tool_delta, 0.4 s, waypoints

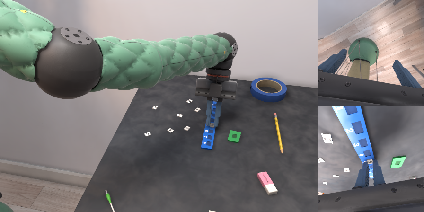R 142 608 754, -10 90 -43, 97 0 -23, 11. L -474 326 969, 0 100 0, 59 0 -81, 110. Camera 1390, -1 59 81, 100 2 0

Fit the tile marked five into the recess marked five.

R501498502500494500490 L500500500500500500500
